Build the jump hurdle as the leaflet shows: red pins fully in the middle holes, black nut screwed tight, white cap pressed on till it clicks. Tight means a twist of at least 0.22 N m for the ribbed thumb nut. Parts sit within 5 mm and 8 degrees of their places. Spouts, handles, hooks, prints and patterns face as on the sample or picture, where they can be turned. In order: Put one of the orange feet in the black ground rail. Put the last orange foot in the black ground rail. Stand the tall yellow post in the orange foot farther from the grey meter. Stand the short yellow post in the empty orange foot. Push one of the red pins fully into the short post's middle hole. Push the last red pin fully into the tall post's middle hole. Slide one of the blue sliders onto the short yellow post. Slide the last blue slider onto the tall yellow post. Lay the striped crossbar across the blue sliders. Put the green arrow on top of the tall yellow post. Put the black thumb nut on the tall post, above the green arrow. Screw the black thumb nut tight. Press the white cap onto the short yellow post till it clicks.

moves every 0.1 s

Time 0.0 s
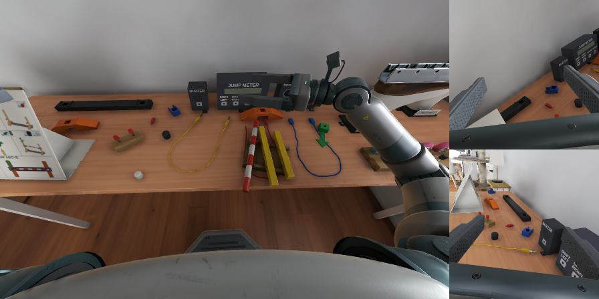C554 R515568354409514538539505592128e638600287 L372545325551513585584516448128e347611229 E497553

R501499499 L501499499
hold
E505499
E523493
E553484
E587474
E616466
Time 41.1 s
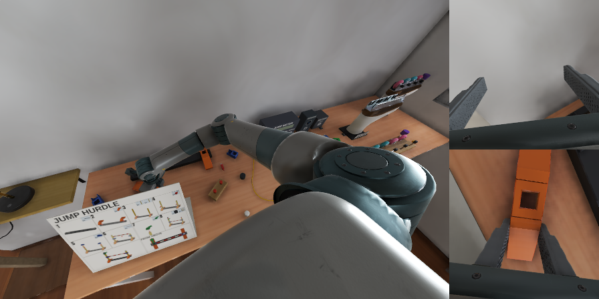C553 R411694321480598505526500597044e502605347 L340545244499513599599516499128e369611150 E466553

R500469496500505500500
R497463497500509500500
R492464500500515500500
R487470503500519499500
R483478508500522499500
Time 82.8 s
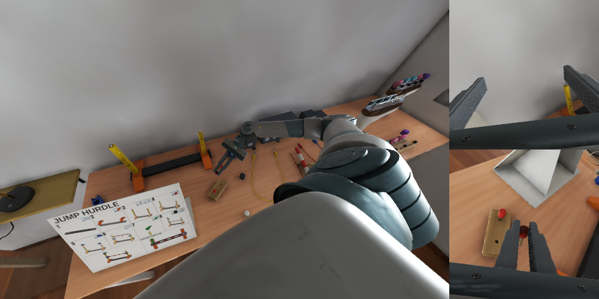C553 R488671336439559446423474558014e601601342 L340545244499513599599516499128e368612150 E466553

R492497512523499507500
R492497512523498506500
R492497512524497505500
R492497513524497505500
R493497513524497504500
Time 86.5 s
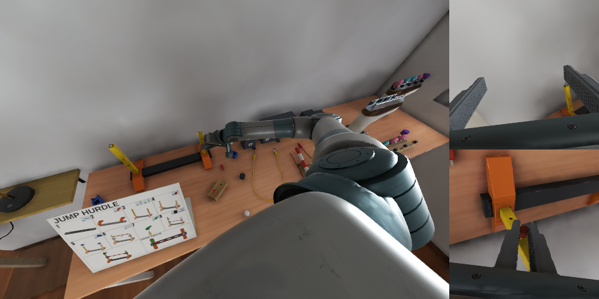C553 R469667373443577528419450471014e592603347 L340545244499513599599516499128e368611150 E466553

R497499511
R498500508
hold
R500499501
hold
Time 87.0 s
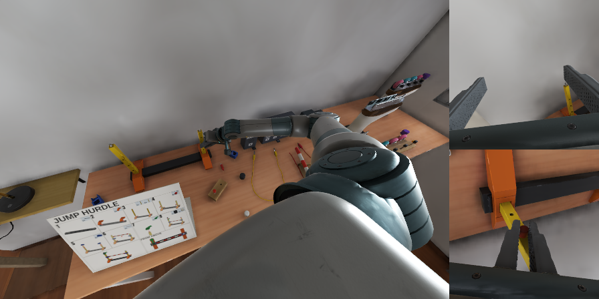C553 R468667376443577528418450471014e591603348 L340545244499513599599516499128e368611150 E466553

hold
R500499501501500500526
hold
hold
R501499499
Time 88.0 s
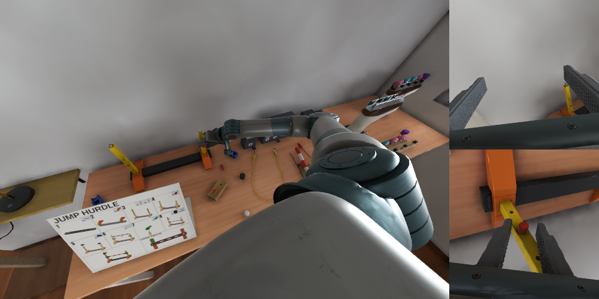C553 R468667376443577528418450471040e590603348 L340545244499513599599516499128e368611150 E466553

hold
hold
R506495493
R511489487499501501500
R515477485497502503500
R515467487494504505500
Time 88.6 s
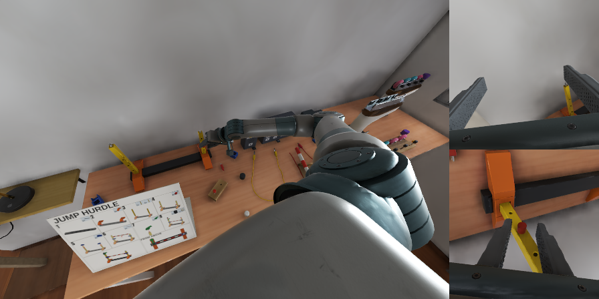C553 R471663373442576528419448473040e594601347 L340545244499513599599516499128e368611150 E466553

R511463493490505507500
R507467499486507510500
R507482500483509511500
R508498496481509512500
R510511491481509511500
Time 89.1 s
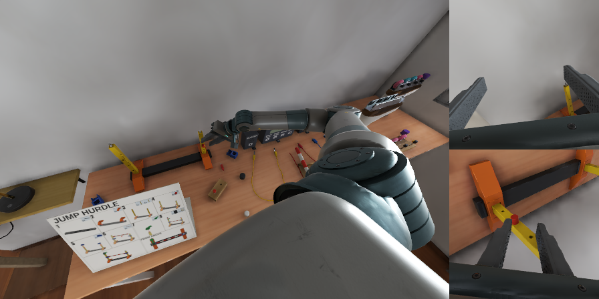C553 R475655371434573519425434494040e602594346 L340545244499513599599516499128e368611150 E466553

R510516488481509511500
R509516485481509511500
R509514483480508510500
R509512481480508510500
R510510480479508509500
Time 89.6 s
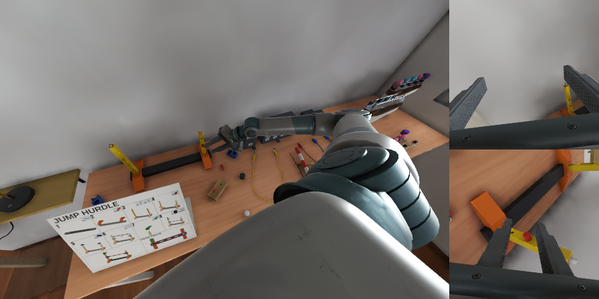C553 R478661365425566508437426523040e608594341 L340545244499513599599516499128e368611150 E466553

R511509478479508509500
R510507477479507508500
R511507476479506507500
R510506477479506507500
R510505476478506507500
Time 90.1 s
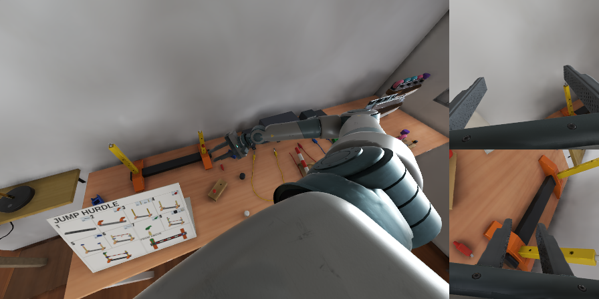C553 R481664356419559497448430548040e612592338 L340545244499513599599516499128e368611150 E466553

R510505476478506506500
R510504476477506506500
R510503476477505505506
R510502475477504505500
R510501475477504505500
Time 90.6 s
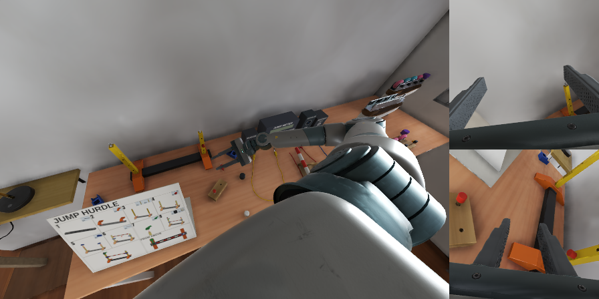C553 R486666346414548485458448575046e616596332 L340545244499513599599516499128e368611150 E466553

R510502475477503504500
R510502475476503503500e505510487
R510502475476503503500e504509489
R510502475476502503500
R510503474476502502500
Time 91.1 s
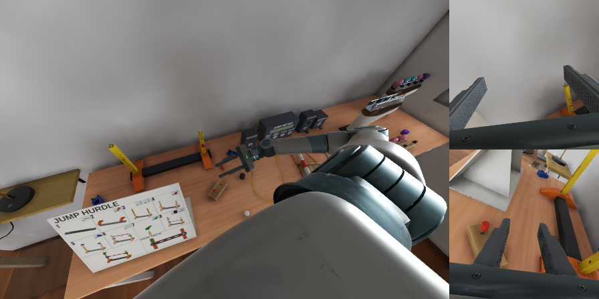C553 R490668335411537474464475590046e619600326 L340545245499513599599516499128e368611150 E466553

R511504471477501502500
R511508467479501501500
R511512463482500501500
R506515468487500500500
R500516477
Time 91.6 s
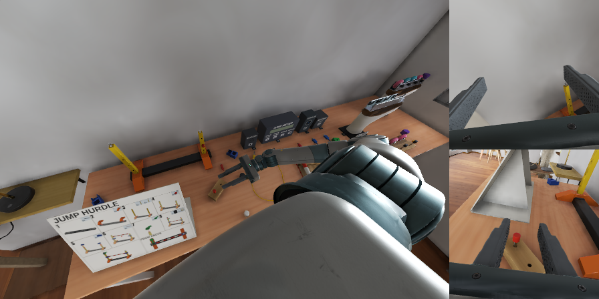C553 R493671323410529467465498594046e620605321 L340545245499513599599516499128e368611150 E466553

R497512488
hold
hold
hold
hold
R495506498501499501500
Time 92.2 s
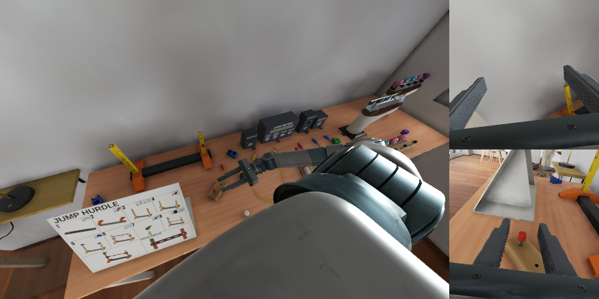C553 R492675321410528466465500594046e619608320 L340545245499513599599516499128e368611150 E466553

R489513496
R485519494
R484521494
R486520494
R489516495
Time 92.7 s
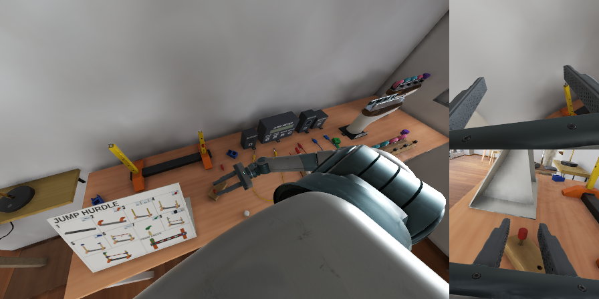C553 R487681319410527465464499593046e614616318 L340545245499513599599516499128e368611150 E466553

R494510497
hold
R500501499
R501500499500500500460
R501499499500500500460
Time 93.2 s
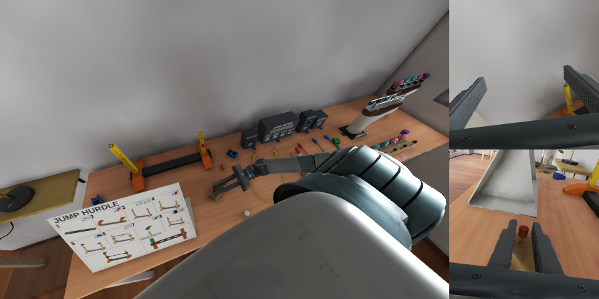C553 R485684318410527466464499593015e612618318 L340545245499513599599516499128e368611150 E466553

R501499499500500500475
hold
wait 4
R501491500
R500482500
R498472501
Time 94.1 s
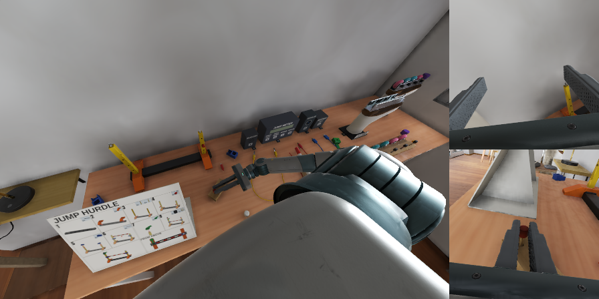C553 R485682318410528466464499593014e613617318 L340545245499513599599516499128e368611150 E466553

R493468503
R478468509503499501500
R462471516507499502500e480497525
R451476520513498503500e470503529
R448482522518498504500e466505529
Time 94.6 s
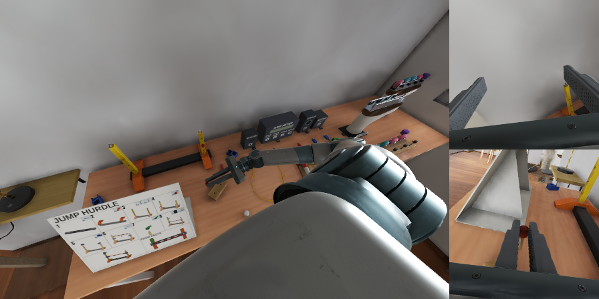C553 R474670323410529466463493593014e609613327 L339545245498513599599516499128e368611150 E466553

R451486521521498504500
R456489520523497504500
R459490518524497504500
R460491518524497504500
R459492517524496504500
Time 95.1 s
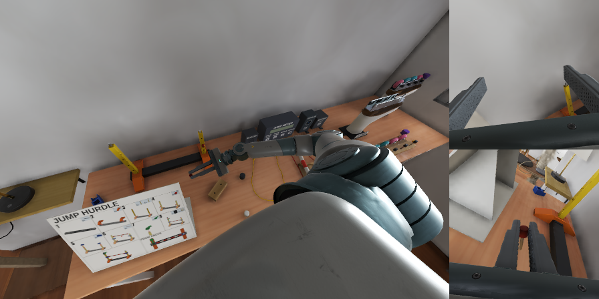C553 R455666331410533472460462583014e595614337 L340545244498513599599516499128e368611150 E466553

R459493517524496503500
R459493516523496502500
R459494515523496502500
R459495514523495502500
R458495511524495502500
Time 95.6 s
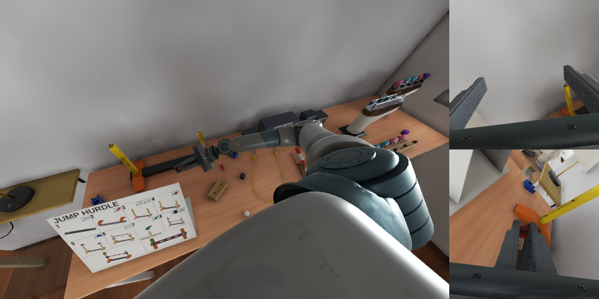C553 R438663337410538479457435563014e579611348 L340545244498513599599516499128e368611150 E466553

R460497507523495501500e458493518
R462499503521495501500
R463502498521495501500
R462503494522495501500
R461504490523495500500
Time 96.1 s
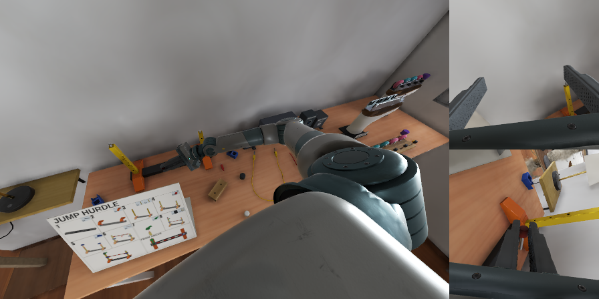C553 R421664338411543484455419536014e564614351 L340545244499513599599516499128e368611150 E466553

R460504487523495500500
R459503486523495500500
R459503485523494500500
R456502483523494499500
R450502480522494499500
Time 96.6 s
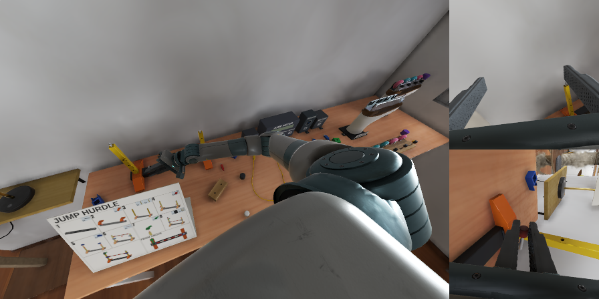C553 R403666332412547491452412504014e547625344 L340545244498513599599516499128e369611150 E466553

R447501482518495499500
R448500488512496499500
R458500498
R472500508503499500500e468489503
R485499511e482489506
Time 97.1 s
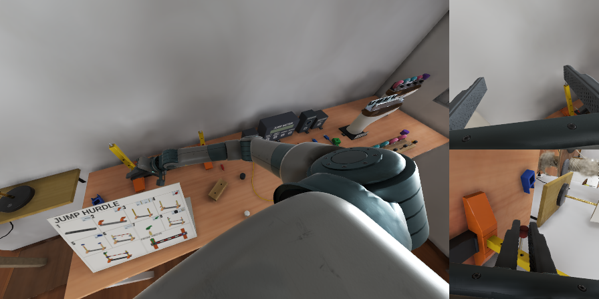C553 R384667329413550495451414487014e527626341 L340545244498513599599516499128e369611150 E466553

R494498508
hold
R501499501
hold
hold
hold
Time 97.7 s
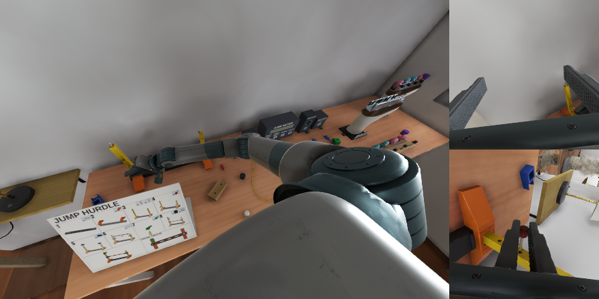C553 R382667331413549495452414486014e525625342 L340545244499513599599516499128e369611150 E466553

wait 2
R501497502501501500500
R500497504
R499497506501501500500
R498498507
R497498509
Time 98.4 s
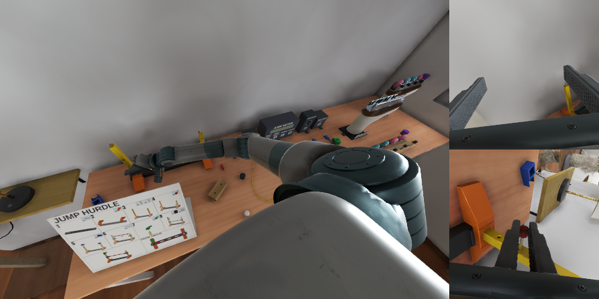C553 R381666333413550497451414486014e525624342 L340545244499513599599516499128e369611150 E466553

R497499511
R496499513
R496499514
R496499513
R496499513
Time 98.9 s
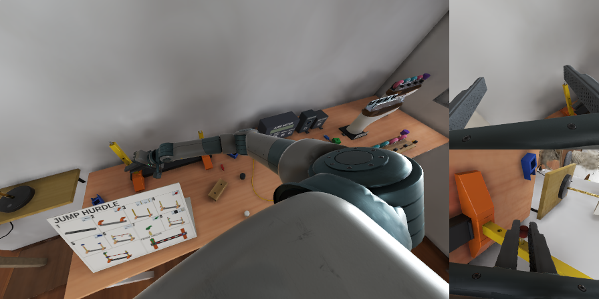C553 R379666338413550497451414486014e522620345 L340545244499513599599516499128e369611150 E466553

R497499512
R497498512
hold
R500498504
R501498502501501501500
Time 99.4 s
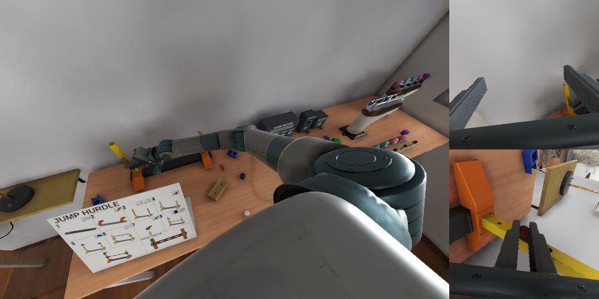C553 R378666342413550496451414486014e521617347 L340545244499513599599516499128e369611150 E466553

hold
hold
R501498500
hold
R501498500500500500526
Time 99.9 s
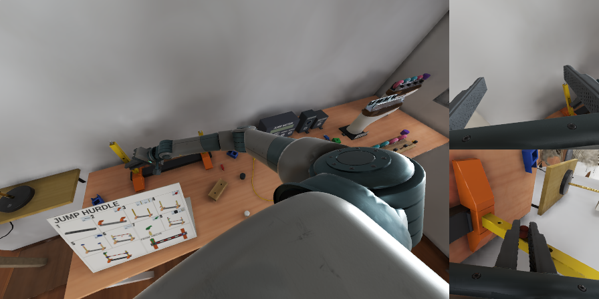C553 R378666342413550497451414486015e521618346 L340545244499513599599516499128e369611150 E466553

hold
hold
hold
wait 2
R510496494
R520492490
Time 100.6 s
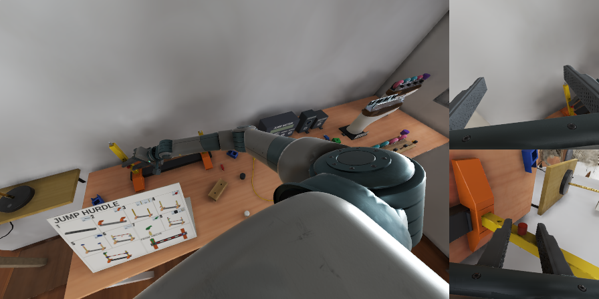C553 R378666342413550497451414486040e521618346 L340545244499513599599516499128e369611150 E466553

R533487489499501500500
R544482491498502499500
R554479495494505497500
R560477500489508495500
R558479504485511494500
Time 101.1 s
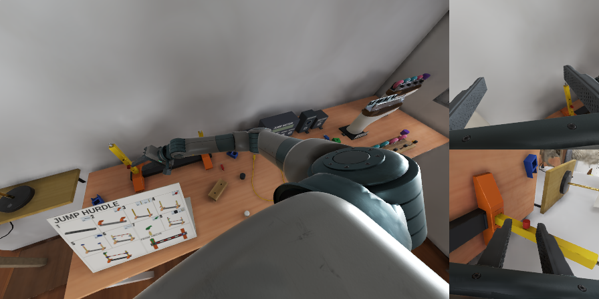C553 R396659339415552499448415493040e538621347 L340545244499513599599516499128e369611150 E466553

R554481506483513493500
R548484506483515493500
R545487507483515492500e530494503
R543490508483516492500e528493503
R543492509483516492500
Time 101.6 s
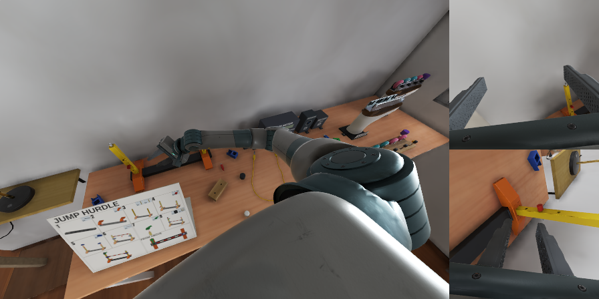C553 R416653342421561502441423525040e554620348 L340545244499513599599516499128e369611150 E466553

R543494510483516493500
R543496510484517493500
R543498512484517493500
R542500512485518493500
R543503513485518493500
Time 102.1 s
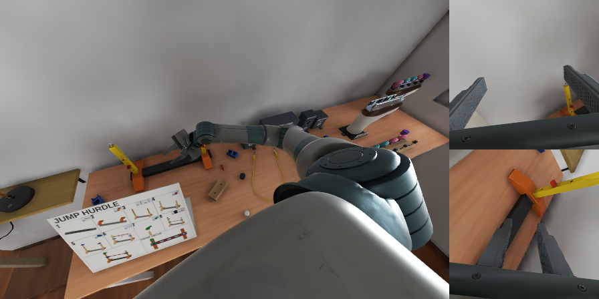C553 R433652346428570505444438556040e566618348 L340545244499513599599516499128e368611150 E466553

R542505513486518493500
R542506515486519494500
R542508515486519494500
R542509515487520494500
R541511515487520494500
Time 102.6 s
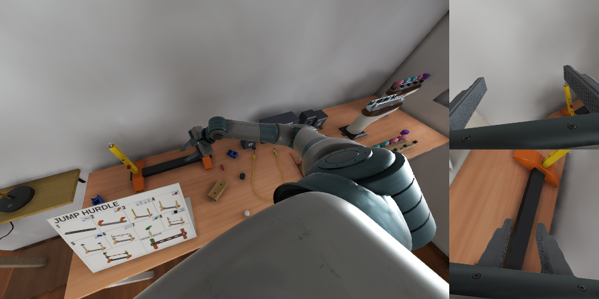C553 R450655352437577508458457580040e577616345 L340545244499513599599516499128e368611150 E466553

R540512515488520494500
R540512516488520494500
R540513516488521494500
R540513516489521495500
R540513516490521495500
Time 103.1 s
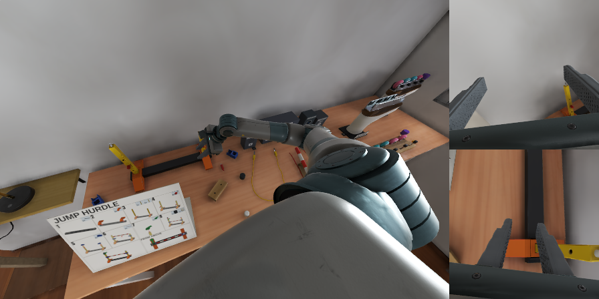C553 R465660358446583511479474594040e587614343 L340545244499513599599516499128e368611150 E466553

R540513516490521495526
R540513516490522495500
R540514516490522495500
R540513516491523495500e518491495
R540513516492523495500
